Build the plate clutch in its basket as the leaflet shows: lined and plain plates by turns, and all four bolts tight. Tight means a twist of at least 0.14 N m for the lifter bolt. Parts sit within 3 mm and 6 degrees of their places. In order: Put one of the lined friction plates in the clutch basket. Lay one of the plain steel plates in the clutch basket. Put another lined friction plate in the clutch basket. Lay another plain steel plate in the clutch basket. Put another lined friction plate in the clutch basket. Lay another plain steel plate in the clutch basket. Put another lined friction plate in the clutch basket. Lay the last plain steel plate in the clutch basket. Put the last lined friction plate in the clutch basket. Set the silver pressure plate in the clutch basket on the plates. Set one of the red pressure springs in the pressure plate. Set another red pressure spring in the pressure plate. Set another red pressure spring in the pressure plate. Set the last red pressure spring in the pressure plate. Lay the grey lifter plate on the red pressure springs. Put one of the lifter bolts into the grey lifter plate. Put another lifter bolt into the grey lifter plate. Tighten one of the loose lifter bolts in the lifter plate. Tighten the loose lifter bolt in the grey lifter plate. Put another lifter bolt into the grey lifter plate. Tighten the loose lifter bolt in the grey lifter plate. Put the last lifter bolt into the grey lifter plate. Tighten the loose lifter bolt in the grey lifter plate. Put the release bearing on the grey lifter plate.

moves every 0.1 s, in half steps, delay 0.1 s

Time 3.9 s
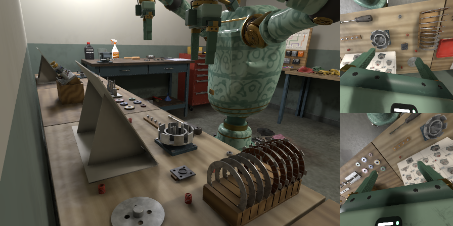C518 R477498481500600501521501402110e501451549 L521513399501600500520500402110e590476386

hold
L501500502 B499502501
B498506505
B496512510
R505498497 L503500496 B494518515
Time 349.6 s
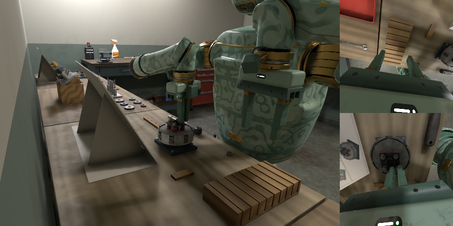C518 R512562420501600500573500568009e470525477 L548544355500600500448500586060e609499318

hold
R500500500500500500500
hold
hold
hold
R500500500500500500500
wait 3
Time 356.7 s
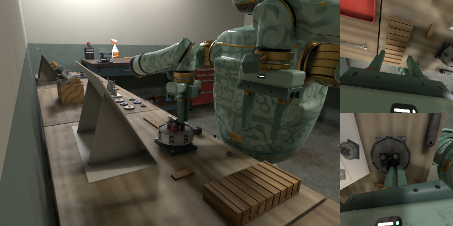C518 R512562420500600500573500568009e470524477 L548544355500600500448500585060e609499318

hold
hold
R499500502500500500500
hold
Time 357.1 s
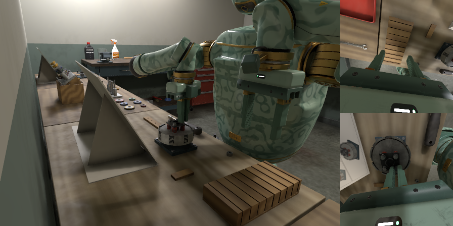C518 R512562420501600499573500568009e470524477 L548544355500600500448500586060e609499318

hold
hold
R500500500500500500500
hold
hold
hold
R500500500500500500500
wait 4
R499500502500492500510
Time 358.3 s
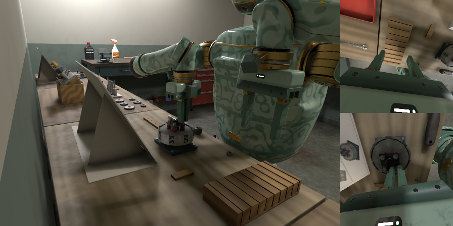C518 R512562420501600499574500567009e470525477 L548544355500600500448500586060e609499318

R498500503502480501508
R498500503501456503500
R498500503499430502500
R498500503499404502500
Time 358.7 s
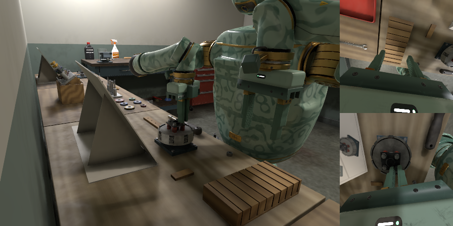C518 R512562420500600500563500578009e469523477 L548544355500600500448500585060e609499318

R498500503499386502500
R497500501499378502500
R500498500498378503500
R502498501498378503500
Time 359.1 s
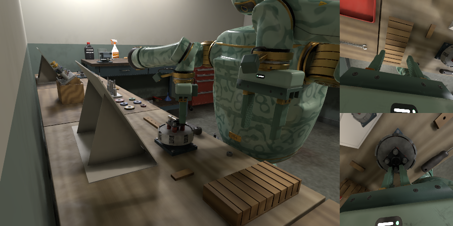C518 R511562420501600500491500600017e468516478 L548544355500600500448500586060e609499318

R502498501499376502500
R500498500500378500500
R500498500499378502500e502474501
R502498501499378502500
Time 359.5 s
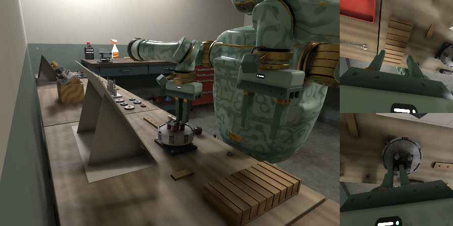C518 R511562420500600501417500555017e468507478 L548544355500600500448500586060e609499318

R502500501499378502500
R500500500497378501500
R502498501500378500500
R502498501500378500500
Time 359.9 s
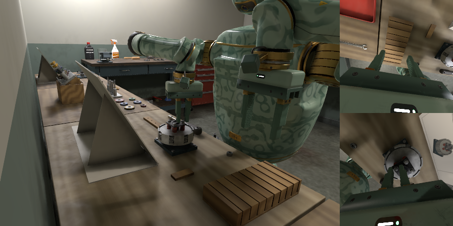C518 R511562420500600500404500470017e469502478 L548544355500600500448500585060e609499318

R500498500499378502500
R500498500497376501500
R502498501499378502500
R502500501499378502500
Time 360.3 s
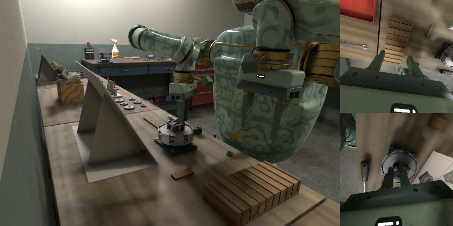C518 R511562420500600500463500407017e470496478 L548544355500600500448500586060e609499318

R502500501499378502500
R500498500499378502500
R500498500499378502500
R500500500499378502500e502490501
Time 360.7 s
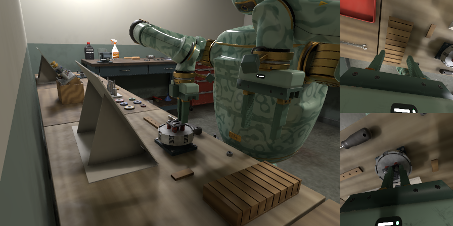C518 R512562420500600499549500413017e471491478 L548544355500600500448500586060e609499318

R502498501499384502500
R500498500500426500500
hold
hold
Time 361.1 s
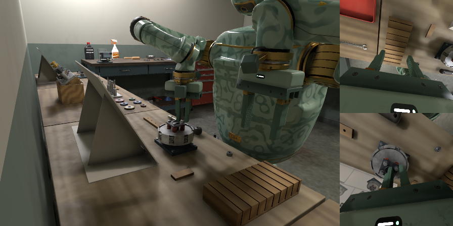C518 R511562420500600499595499470017e472488478 L548544355500600500448500586060e609500318

R501500503
hold
hold
R500500500500506500483
R500500500500516500500
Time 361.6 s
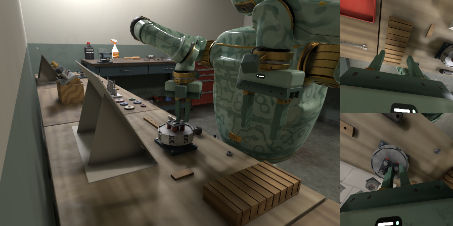C518 R512562420500600500596499471017e472488478 L548544355500600500448500585060e609500318

R502498501500540500500
R499498502500568500500
R499498502503596499500
R499498502503614499500
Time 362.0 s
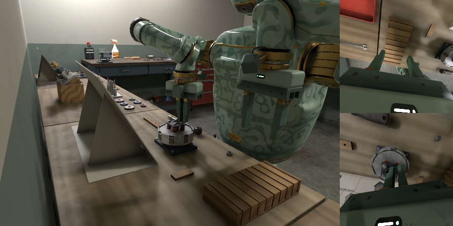C518 R512562420500600500579500439010e471490478 L548544355500600500448500585060e609500318

R499498502501622498500
R499498502500622500500
R499498502500622500500
R499498502501622498500
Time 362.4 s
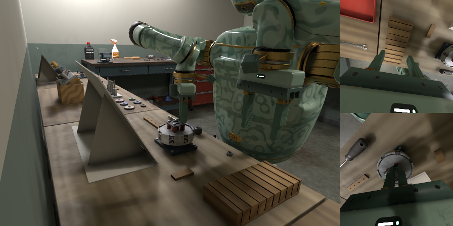C518 R512562420500600500504500400010e470493478 L548544355500600500448500585060e609500318

R499498502501622498500
R499498502501622498500
R499500502500624500500
R499500502501624498500
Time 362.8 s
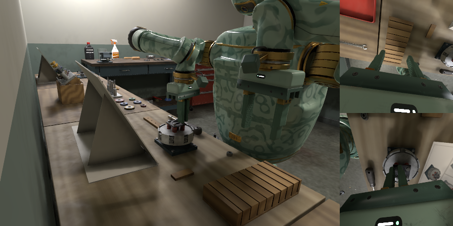C518 R512562420500600500425500434010e469498478 L548544355500600500448500585060e609500318

R499500502501622498500
R499500502503622499500
R499500502503622499500
R499500502501624498500e497538501
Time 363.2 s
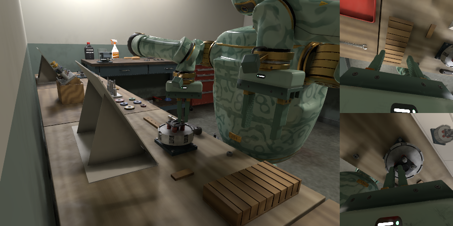C518 R512562420500600500401500517010e469503478 L548544355500600500448500585060e609500318

R499500502501624498500
R499500502501622498500
R499500502501622498500
R498500503501624498500
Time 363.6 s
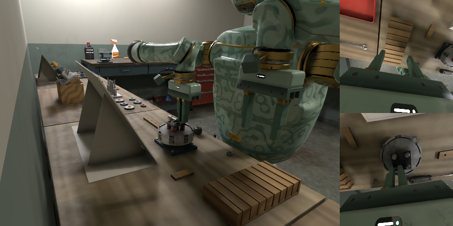C518 R512562420500600500451500587010e468511478 L548544355500600500448500585060e609499318

R498500503501622498500
R498500503503622499500
R498500503503622499500
R498500503503616499500e507540495
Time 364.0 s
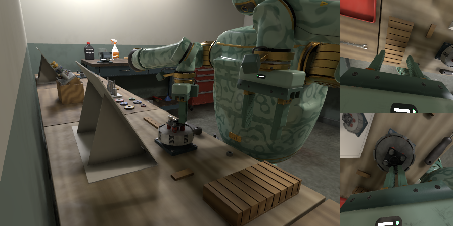C518 R512562420500600500537500593010e469518478 L548544355500600500448500585060e609500318

R498500503500574500500
R499500502500528500500
hold
hold
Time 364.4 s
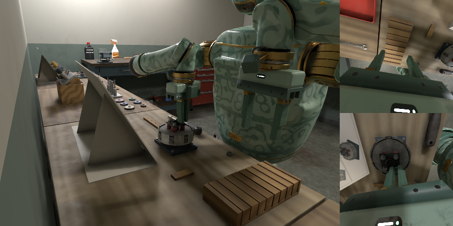C518 R512562420500600499573500568010e470524477 L548544355500600500448500585060e609499318

hold
R500500500500500500500
hold
hold
hold
R500500500500500500500
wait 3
R499500502500494500510
R499500502500482500507
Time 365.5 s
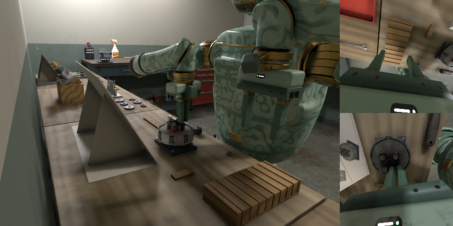C518 R512562420501600500574500568010e470524477 L548544355500600500448500586060e609499318

R499500502499456502500
R499498502499430502500
R502498501499404502500
R502498501499388502500
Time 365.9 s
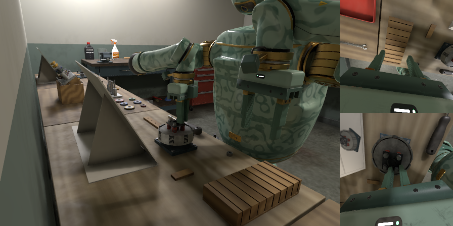C518 R511562420500600500551500586017e469521478 L548544355500600500448500585060e609499318

R500498500499378502500
R500498500499378502500
R502498501499378502500
R502500501499378502500
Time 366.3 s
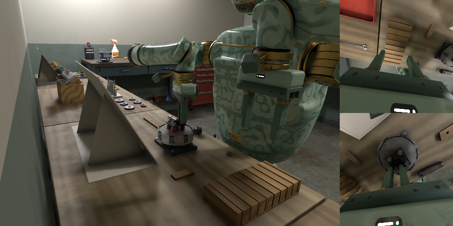C518 R511562420500600500469500595017e468513478 L548544355500600500448500585060e609499318

R500500500499378502500
R500498500499378502500e502474501
R502498501500378500500
R502498501500378500500
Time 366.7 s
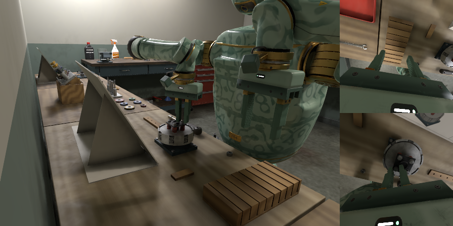C518 R511562420499600500407499536017e469506478 L548544355500600500448500585060e609499318

R500498500499378502500
R500498500497378501500
R502498501497376501500
R502500501499378502500
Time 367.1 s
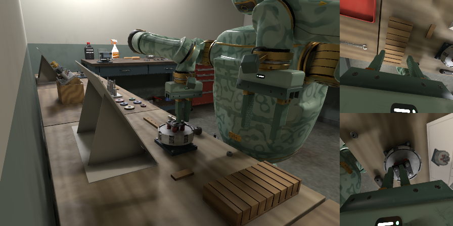C518 R511562420500600500413500450017e469500478 L548544355500600500448500585060e609499318

R500498500499378502500
R500498500499376502500
R502498501500376500500
R502500501499378502500
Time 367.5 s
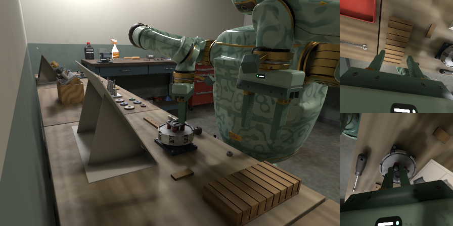C518 R511562420500600500484500401017e470494478 L548544355500600500448500586060e609499318

R500500500499378502500
R500498500499378502500
R500498500499378502500
R502498501499386502500
